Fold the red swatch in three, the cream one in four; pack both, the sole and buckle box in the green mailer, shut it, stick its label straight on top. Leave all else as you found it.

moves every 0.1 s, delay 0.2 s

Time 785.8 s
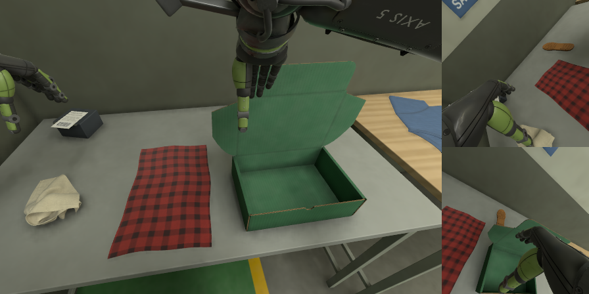C542 R511546328500600500514500599096t515488623i521606624m504606625r487607622l472604602e581515288 L406555335500600500486500401096t515512623i521394624m504394625r487393622l472396602e371534249 E508542

R501480499e499481501 L501479499e500482500
R501480498e499481501 L501480499e499483501
R501479498e499480500 L501479499e500481500
R501480499e499481500 L501480498e500482500
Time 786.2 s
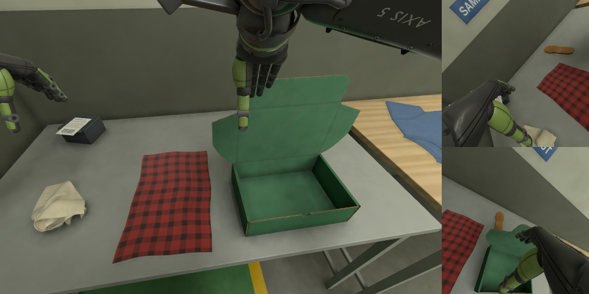C542 R511546328500600500514500599096t515488623i521606624m504606625r487607622l472604602e581516288 L406555336500600500486500401096t515512623i521394624m504394625r487393622l472396602e371536249 E508542

R501482499e500482501 L501482498e499485501
R501486498e500483502 L502485499e498489502
R501492499e500488501 L501490499
R501497499e500497501
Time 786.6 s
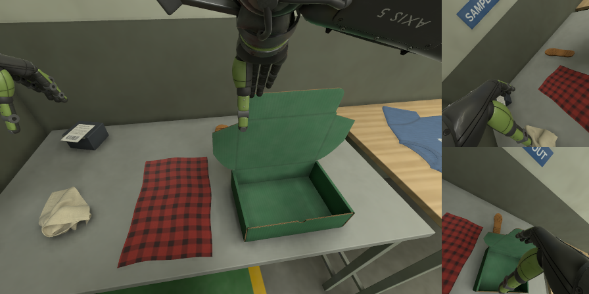C542 R511547328500600500514500599096t515488623i521606624m504606625r487607622l472604602e582516289 L406556335500600500486500401096t515512623i521394624m504394625r487393622l472396602e370537250 E508542

hold
R501498498
hold
hold
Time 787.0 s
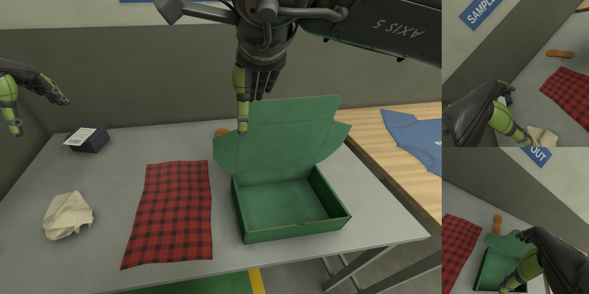C542 R511548328500600500514500599096t515488623i521606624m504606625r487607622l472604602e582517289 L406557335500600500486500401096t515512623i521394624m504394625r487393622l472396602e370538250 E508542

L501499499
L501502500
L500509503500500499500
L500516506500501497500
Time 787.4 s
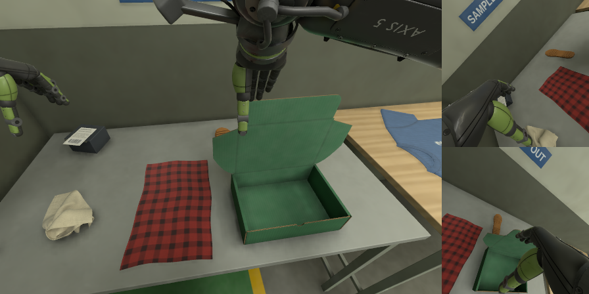C542 R511548328500600500514500599096t515488623i521606624m504606625r487607622l472604602e582517289 L406558336500600500486500401096t515512623i521394624m504394625r487393622l472396602e370538250 E508542

L500524509500501496500
L503532511500502495500
L510538514500503495500e499542514
L518542516501504495500e504543517
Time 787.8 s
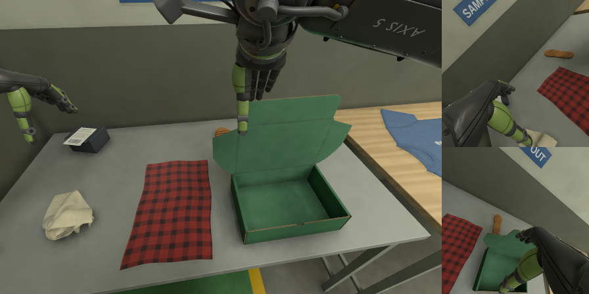C542 R511547328500600500514500599096t515488623i521606624m504606625r487607622l472604602e582517289 L406568340506600499484500401096t515512623i521394624m504394625r487393622l472396602e369550253 E508542

L526543518501506495500e508545520
L535544517501508495500e513547523
L543540517502509495500e518545525
L550538515502510495500e522543525
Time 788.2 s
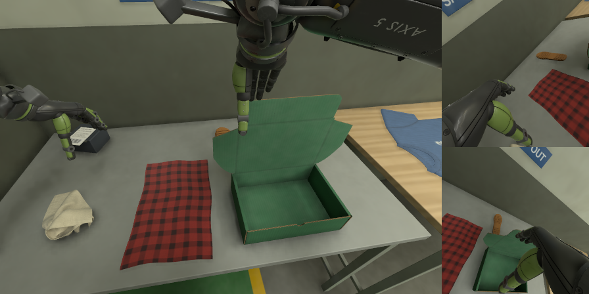C542 R511547328500600500514500599096t515488623i521606624m504606625r487607622l472604602e582517288 L420590349515599499474503404096t515512623i521394624m504394625r487393622l472396602e373570262 E508542

L554531513503510496500e524538524
L555525510503510497500e525533523
L552518506503509497500
L547513504504508498500
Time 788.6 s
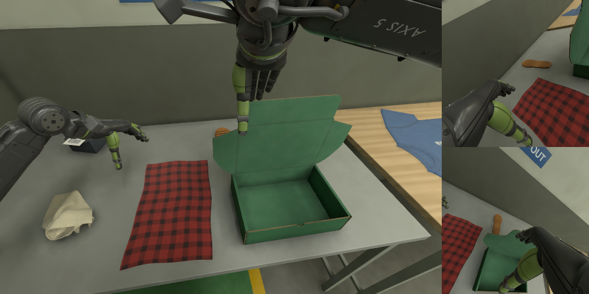C542 R511548328500600500514500599096t515488623i521606624m504606625r487607622l472604602e582516288 L440603354520598500461508408096t515512623i521394624m504394625r487393622l472396602e383587273 E508542

L538508502504507498500
L527504500502505499500
L515501500501503499500
hold
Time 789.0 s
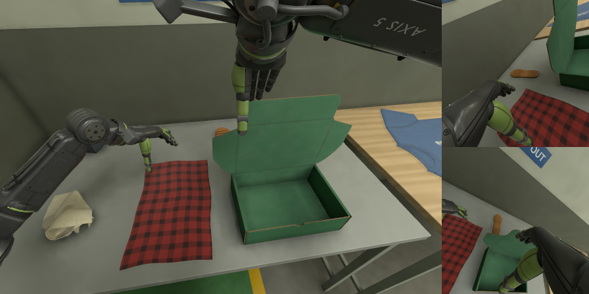C542 R511547328500600500514500599096t515488623i521606624m504606625r487607622l472604602e581516288 L457607355523597502452513413096t515512623i521394624m504394625r487393622l472396602e391593279 E508542

hold
hold
L501499498
hold
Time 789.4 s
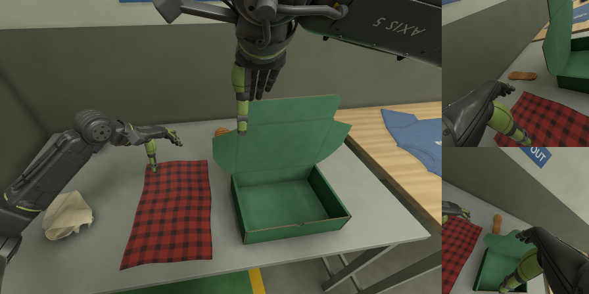C542 R511547328500600500514500599096t515488623i521606624m504606625r487607622l472604602e581516288 L459607356524597502451514414096t515512623i521394624m504394625r487393622l472396602e392594280 E508542

R500500498500500501500
R498501497499500503500 L501498499
R494503495497499506500e502503501
R490505493495499509500e504504501
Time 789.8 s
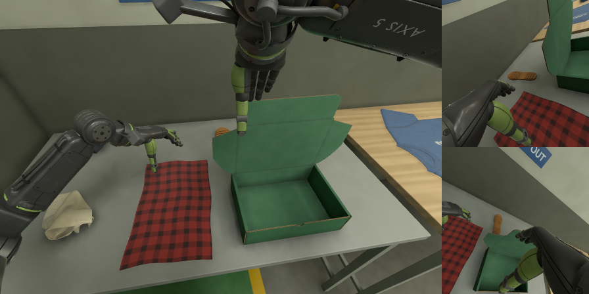C542 R509548327497600499514502599096t515488623i521606624m504606625r487607622l472604602e581517289 L459607355524597502451514414096t515512623i521394624m504394625r487393622l472396602e391594280 E508542

R487507491494499512500e505507502
R483508489492499516500e505510503
R480507486490500519500e507511503
R478505482487501521500e508511502
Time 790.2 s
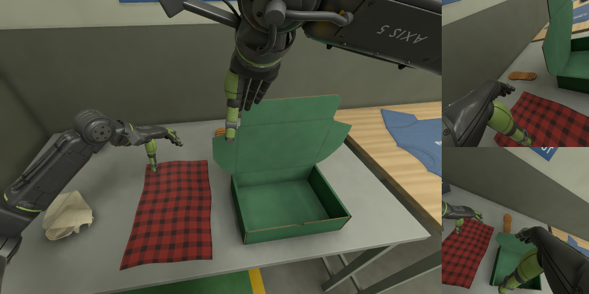C542 R503551324480597490511513599096t515488623i521606624m504606625r487607622l472604602e584520289 L459607355524597502451514414096t515512623i521394624m504394625r487393622l472396602e392594280 E508542

R476503479485501523500e509515503
R474499478483502526500e510517503
R474493476479504528500e511518502
R475487475475506530500e512519501
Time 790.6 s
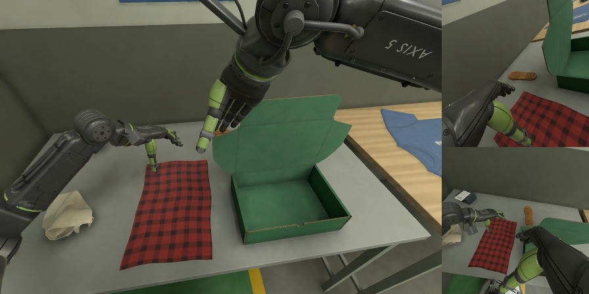C542 R489552313443576467502541591096t515488623i521606624m504606625r487607622l472604602e587526290 L459607355524597502451514414096t515512623i521394624m504394625r487393622l472396602e391594280 E508542

R477480475472507531500e513521501
R481472478469508532500e512522501
R486466483466510533500e514523499
R492461488462511533500e515526498
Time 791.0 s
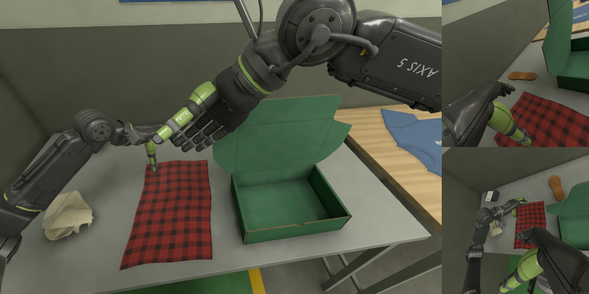C542 R478542304417530454487570570096t515488623i521606624m504606625r487607622l472604602e593534291 L459607355524597502451514414096t515512623i521394624m504394625r487393622l472396602e391594280 E508542

R500457496458511533500e514526497
R508455506455511533500e515526495
R516458516453511532500e514526494
R522462525451511532500e513528494
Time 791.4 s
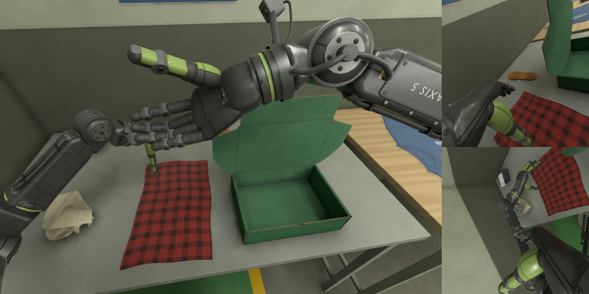C542 R477521303412461472454586524096t515488623i521606624m504606625r487607622l472604602e599544289 L459607355524597502451514414096t515512623i521394624m504394625r487393622l472396602e391594280 E508542

R526466529452510532500e509525495
R528473533453508532500e506522497
R532482537453507532500e504521497
R535494540453507530500e504522496
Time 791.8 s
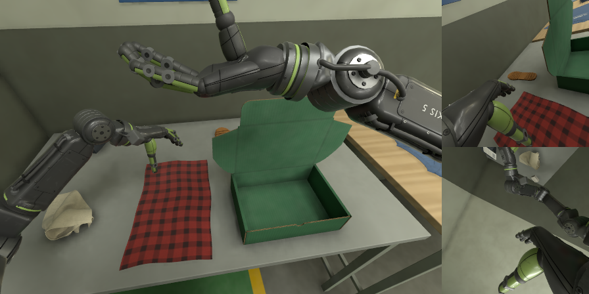C542 R489505319443424530418553478096t515488623i521606624m504606625r487607622l472604602e604554287 L458607355524597502451514414096t515512623i521394624m504394625r487393622l472396602e391594280 E508542

R540503541450507533500e504522495
R541519541451508531500e505523494
R539529536454508529500
R537539531455509528500
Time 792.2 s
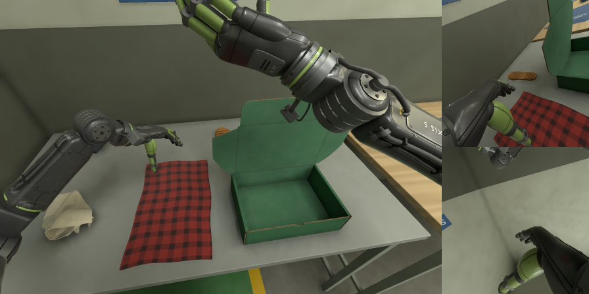C542 R509510342485456588405482474096t515488623i521606624m504606625r487607622l472604602e606563284 L458607355524597502451514414096t515512623i521394624m504394625r487393622l472396602e391594280 E508542

R535546524457510526500
R533552517458510525500e505516492
R531556509460511524500e504514492
R528556501463513521500e503514493
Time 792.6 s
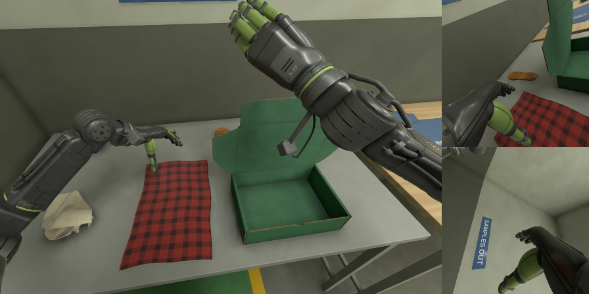C542 R523531352503510599417444508096t515488623i521606624m504606625r487607622l472604602e608571281 L458607355524597502451514414096t515512623i521394624m504394625r487393622l472396602e391594280 E508542

R525556494465513518500e502513493
R523553489467513516500e502511493
R521550484469514514500
R519546480472514512500
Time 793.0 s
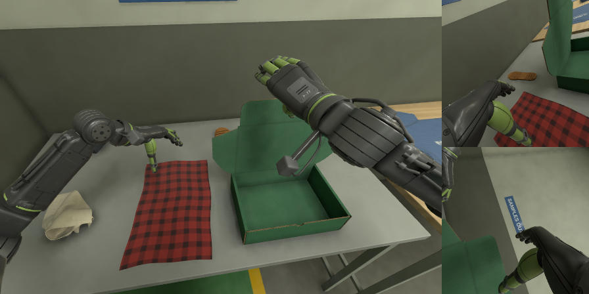C542 R535561349510566574445442559096t515488623i521606624m504606625r487607622l472604602e609577277 L458607355524597502451514414096t515512623i521394624m504394625r487393622l472396602e391594280 E508542

R518541477474513509500
R516536476477512507500
R514531477480512506500
R512526478482510504500
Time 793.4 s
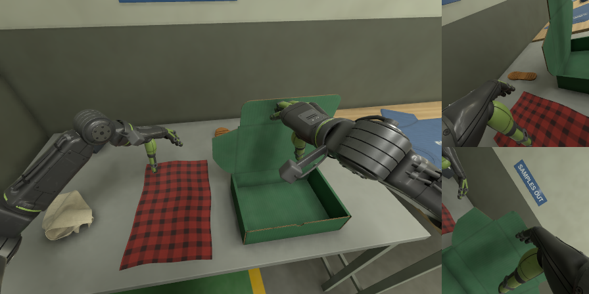C542 R542578339510588546464460584096t515488623i521606624m504606625r487607622l472604602e610581274 L458607355524597502451514414096t515512623i521394624m504394625r487393622l472396602e391594280 E508542

R511521479485509503500
R509517481488508502500
R507512485490506501500
R506509488492504500500
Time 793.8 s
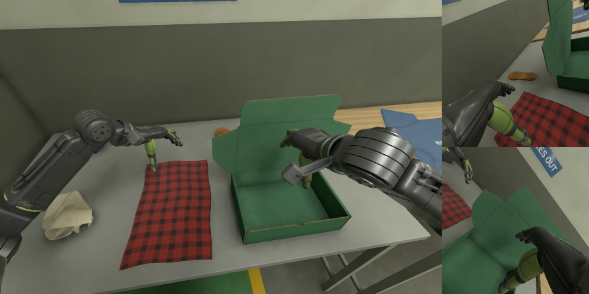C542 R547590328510597521480482596096t515488623i521606624m504606625r487607622l472604602e611583272 L458607355524597502451514414096t515512623i521394624m504394625r487393622l472396602e391594280 E508542

R504505492495503500500
R502502496
hold
hold
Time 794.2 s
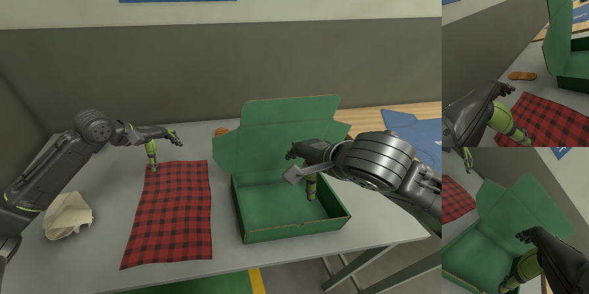C542 R548592326510598514483488598096t515488623i521606624m504606625r487607622l472604602e611584272 L458607356524597502451514414096t515512623i521394624m504394625r487393622l472396602e391594280 E508542

hold
hold
R500498498
hold
R500498498
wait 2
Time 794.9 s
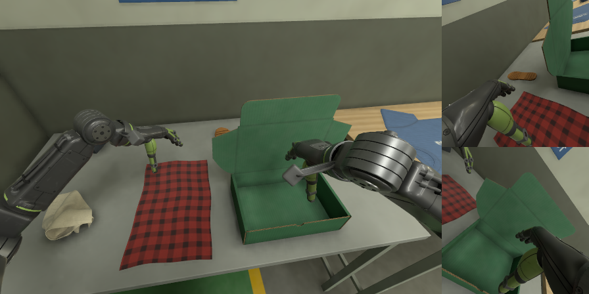C542 R548592325510598514483488598096t515488623i521606624m504606625r487607622l472604602e611584272 L458607355524597502451514414096t515512623i521394624m504394625r487393622l472396602e391594280 E508542

hold
B497500508
B491499523
B484498541
B479498553
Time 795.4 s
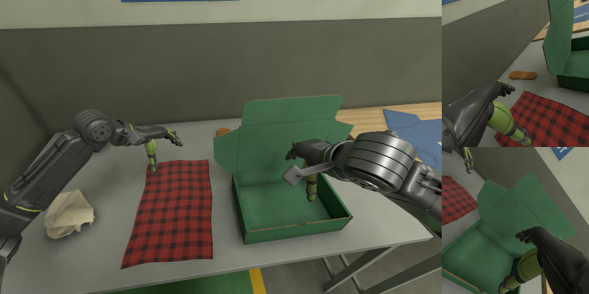C542 R548592325510599514483488598096t515488623i521606624m504606625r487607622l472604602e611583271 L458608355524597501451513414096t515512623i521394624m504394625r487393622l472396602e391594279 E508542

B476498561
B477497561
B479497555
B484498542
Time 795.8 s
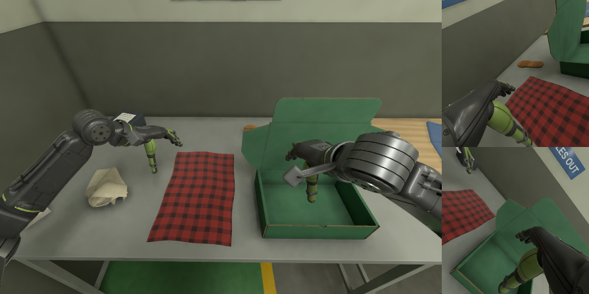C542 R548592325511598514483487598096t515488623i521606624m504606625r487607622l472604602e613584271 L459607356524597502451514414096t515512623i521394624m504394625r487393622l472396602e393594284 E508542

B491499524
hold
hold
hold
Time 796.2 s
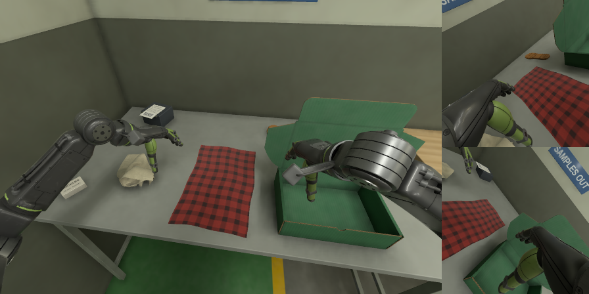C542 R548592326510598514483488598096t515488623i521606624m504606625r487607622l472604602e611584273 L459607356524597502451514414096t515512623i521394624m504394625r487393622l472396602e391594281 E508542

hold
hold
R492505502t500503501i500497501m500496500r500497500l500498501 L503502501t500497501i500503501m500504500r500504500l500502501
R482513509t500512501i500488501m500488500r500488500l500491505 L507508508t500489501i500512501m500512500r500512500l500509505
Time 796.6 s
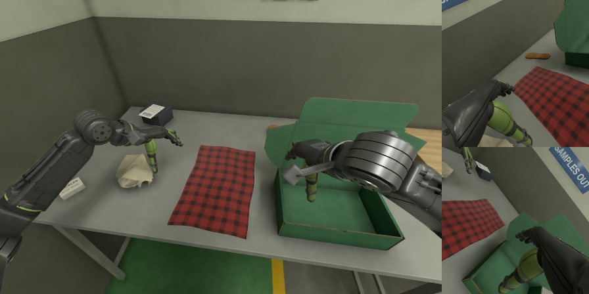C542 R548592325510598514483488598096t515488623i521606624m504606625r487607622l472604602e611584272 L458607355524597502451514414096t515512623i521394624m504394625r487393622l472396602e391594280 E508542

R468524515m500488500r500488500 L511516515t500488501m500512500r500512500
R456532519t500512500i500489500m500488500r500489500l501493503 L513521520t500488500i500511500m500512500r500512500l501507503
R449535520t500511500i500489500m500488500r500488500l501489503 L515523521t500489500i500511500m500512500r500512500l501511503
R448535521t500507500i500496500m500498500r500493500l500494502 L516523521t500494500i500503500m500502500r500506500l500506502
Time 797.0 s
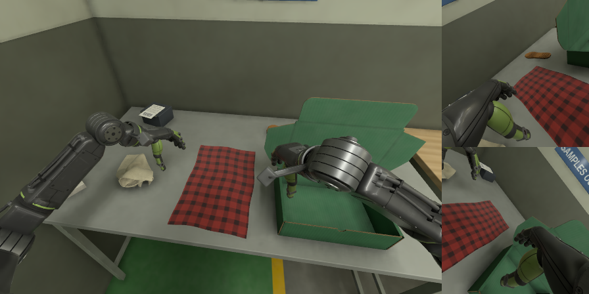C542 R532604333511599514483488598074t515502624i521591625m504592625r488593622l473593608e600590279 L464615363524597501451513414074t515498624i521409626m504408625r488408622l473407608e397597284 E508542

R452537525t501523499i500488500m500494500r500494500l499496501 L517524521t501477499i500512500m500506500r500505500l499504501
R460539531501500501500t500505500i500498500m500498500r500498500l499501499e464511511 L518524522t500495500i500502500m500502500l499499499
R476539542t501520497i500489499m500491499e473506508 L519524522t501480497i500511499m500509499
R493536551t499491500i500503500m500499500e481502506 L518523521t499508500i500498500m500501500
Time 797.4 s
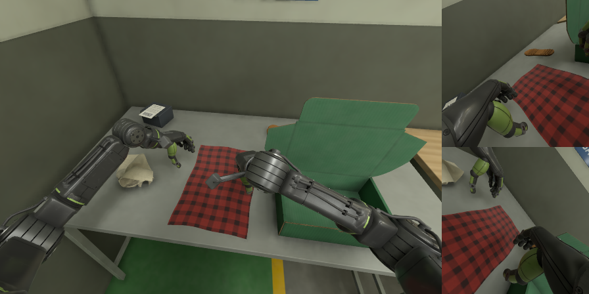C542 R514619343511598514483488598050t516518624i521582626m504586625r488585622l473584611e582597286 L470625372524597501451513414051t516482624i521418626m504414625r488415622l473416611e407601289 E508542

R511531554i500503500e489499505 L515520518i500497500
R522525552e494496505 L512516514
R522517540t500495500e496495504 L508510509
R517509526 L505505505
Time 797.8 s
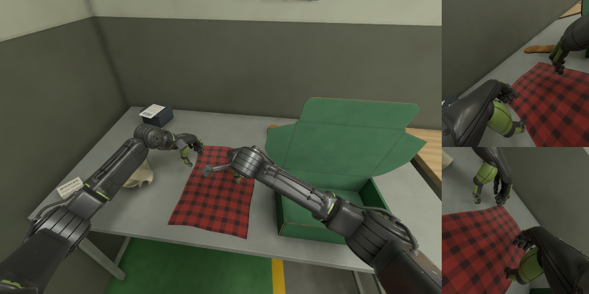C542 R517635368511599513483489598059t515510624i521584626m504584625r488585622l473583611e575596288 L477635381524597501451513414058t515489624i521416626m504416625r488415622l473417611e416603294 E508542

R510502512 L502502502
R504499503
hold
R501499499 L501498498
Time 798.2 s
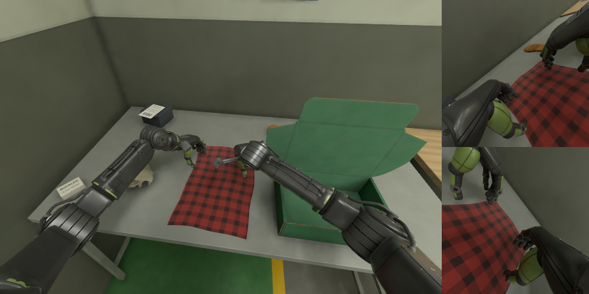C542 R520637374510598514483488598060t515510624i521584626m504584625r488585622l473583611e575595289 L478637382524597502451514414059t514490624i521416626m504416625r488415622l473417611e419603295 E508542

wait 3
L501498499
L501497498
hold
hold
L501499499
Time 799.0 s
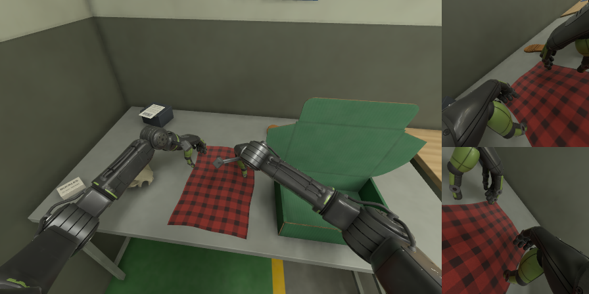C542 R520637374510598514483487598060t515510624i521584626m504584625r488585622l473583611e575595289 L478636382524597502451514414059t514490624i521416626m504416625r488415622l473417611e418603295 E508542

hold
E503505
E512515
E517521
R501499499 E515518
hold
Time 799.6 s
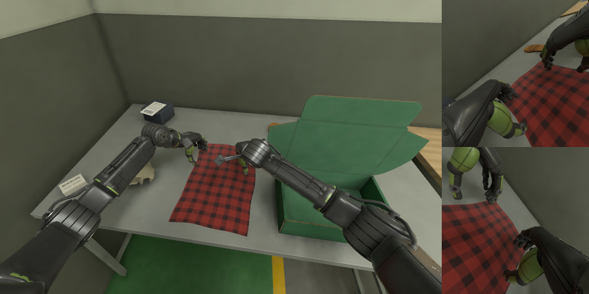C544 R524636373510598514486487598060t515510624i521584626m504584625r488585622l473583611e576595287 L482636383524597501449514415059t514490624i521416626m504416625r488415622l473417611e420602297 E510544

hold
hold
hold
hold
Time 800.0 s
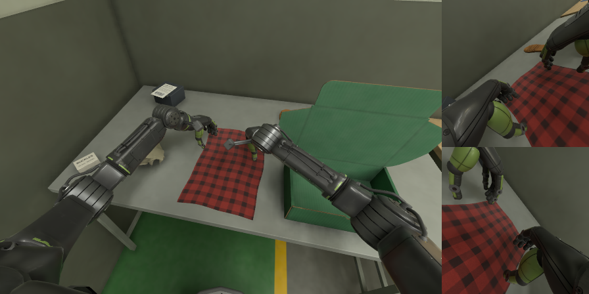C547 R530635373511598514490487599060t515510624i521584626m504584625r488585622l473583611e579594284 L488635384524597500445514418059t514490624i521416626m504416625r488415622l473417611e423601301 E512547

hold
R503501500499501500500 L501502501500501502500
R505505502497501500500 L501505503499501504500
R507511504494501500500 L502511506497502507500
R509516504492502499500 L503515508496502509500
R508515503495502499500 L503514506498502507500
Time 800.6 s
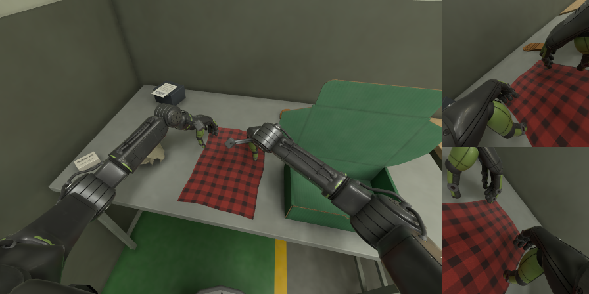C547 R531637374511599510491491599060t515510624i521584626m504584625r488585622l473583611e577593286 L488637385520598499444510418059t514490624i521416626m504416625r488415622l473417611e426600304 E512547

R504511501498501500500 L501510502499501503500
R501507498 L500506499
R500503498 L501503498
R500501499 L501501498
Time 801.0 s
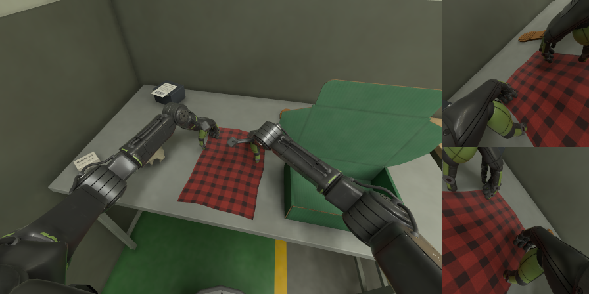C547 R534644375512599503493498600060t515510624i521584626m504584625r488585622l473583611e574593286 L489643388512599495441502419059t514490624i521416626m504416625r488415622l473417611e431598305 E512547

hold
hold
hold
R501499498
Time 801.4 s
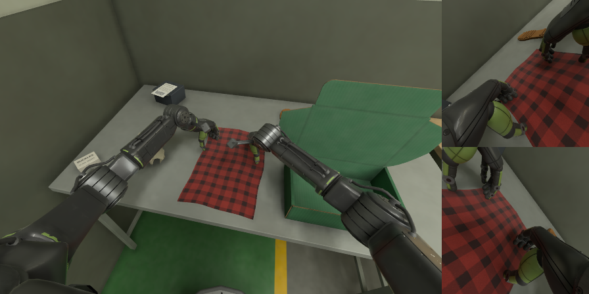C547 R534644375512599503493498600060t515510624i521584626m504584625r488585622l473583611e574593286 L489644388512599495441503419059t514490624i521416626m504416625r488415622l473417611e431599305 E512547

L500499499
R501500499
hold
hold
hold
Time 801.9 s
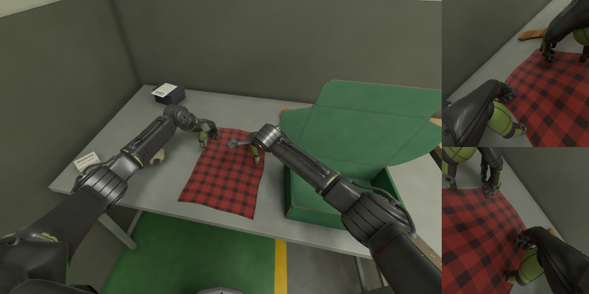C547 R534645375512599503493498600060t515510624i521584626m504584625r488585622l473583611e574594286 L489644388512599495441503419059t514490624i521416626m504416625r488415622l473417611e431599305 E512547

R500499498
R500500498
L501499498
R501500499
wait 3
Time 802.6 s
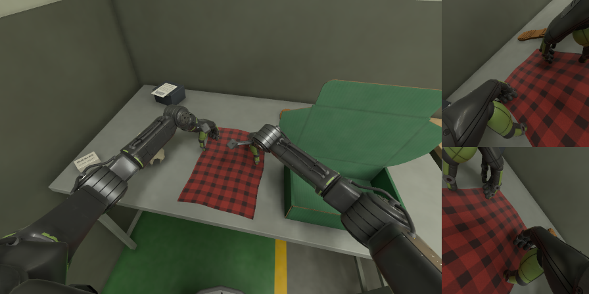C547 R534645375512599503493498600060t515509624i521584626m504584625r488585622l473583611e574594286 L489644388512599495441503419059t514490624i521416626m504416625r488415622l473417611e431599305 E512547

R501500499500500500500t500506500i500495500m500495500r500495500l499503498 Lt501494500i500505500m500505500r500505500l499497498
Rl499503498 L501499499l499497498
R500500499i500495500m500495500r500495500l499503498 Li500505500m500505500r500505500l499497498
Rt501505500i500495500m500495500r500495500l499503498 Lt500496500i500505500m500505500r500505500l499497498
Ri500495500m500495500r500495500l499503498 Lt500496500i500505500m500505500r500505500l499497498
Rt501504500i500495500m500495500r500495500l499503498 Li500505500m500505500r500505500l499497498
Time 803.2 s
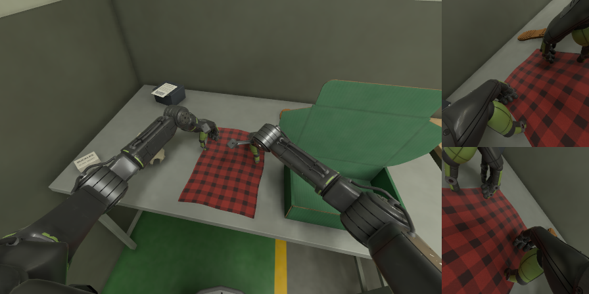C547 R534645375512599502493498600050t514514624i521579626m504578625r488579622l473583611e574593286 L489644388512599495441503419047t515484624i521422626m504422625r488421622l473417611e431599306 E512547

Rt501504500i500494500m500495500r500495500l499508498 Lt500496500i500506500m500505500r500505500l499492498
Rt500504500i500494500m500495500r500495500 Lt500496500i500506500m500505500r500505500
Rt500504500i500494500m500495500r500495500 Lt500496500i500506500m500505500r500505500
Rt500499500i500494500m500495500r500495500 Lt500496500i500506500m500505500r500505500
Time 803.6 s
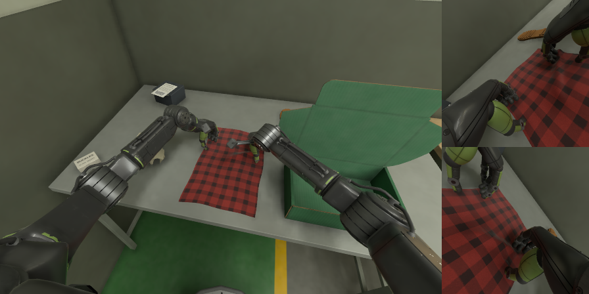C547 R534645375512599503493498600041t515517624i521573626m504573625r488573622l473586610e574593286 L489644388512599495441503419037t515480624i521428626m504427625r488427622l473414610e431599306 E512547

Ri500493500m500495500r500495500 Lt500496500i500506500m500505500r500505500
Ri500493500m500495500r500495500 Lt500496500i500506500m500505500r500505500
Ri500493499m500495500r500495500 Lt499496500i500506500m500505500r500505500
Ri500492499m500495500r500495500 Lt499496500i500506500m500505500r500505500
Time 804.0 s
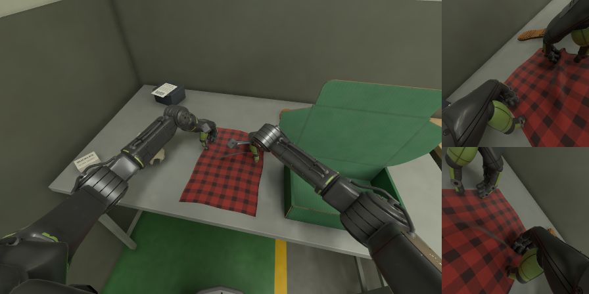C547 R533645375512599503493498600035t515517624i521567626m504566625r488567622l472590609e574593286 L489644388512599495441503419026t516475624i521436626m504434625r488433622l472410609e431599305 E512547

Ri500493499m500495500r500495500 Lt500496500i500506500m500505500r500505500
Ri500495500m500495500r500495500 Lt500496500i500506500m500505500r500505500
Ri500495500m500495500r500494500 Lt500496500i500507500m500505500r500505500
Ri500495500m500495500r500494500 Lt500496500i500506500m500505500r500505500
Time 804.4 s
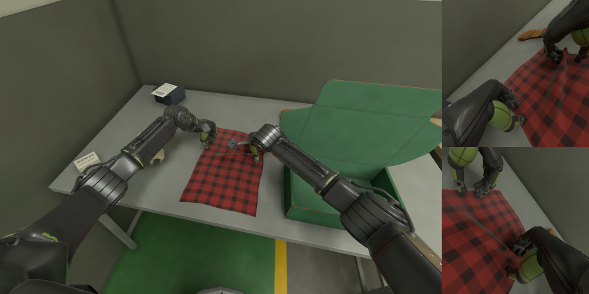C547 R534645375512599503493498600027t515517624i521559625m504559626r488560622l472590609e574594286 L489644388512599495441503419013t515470624i521444626m504441626r488440622l472410609e431599306 E512547

Ri500494500m500494500r500494500 Lt500496500m500506500r500505500
Ri500494500m500494500r500494500 Lt500496500m500506500r500506500
Ri500493499m500494499r500494500 Lt500496500
Ri500492498m500494499r500494500 Lt500495500
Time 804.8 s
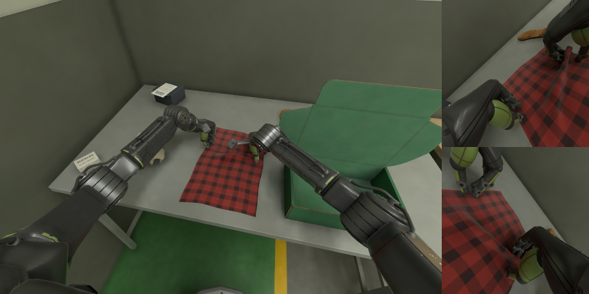C547 R534645375512599503493498600022t515517624i521554626m504553626r488553622l472591609e574593286 L489644388512599495441503419001t515465625i521450625m504448626r488446622l472410609e431599306 E512547

Rt501511499i500493498m500498499 Lt500495500
Rt502527494i499488495m500495497l501499500 Lt500495500
Rt504541486i498482491m501491495l501498501 Lt500498499i500500499
Rt504535486i497483490m501490495 Lt501491497i500504498m500502499
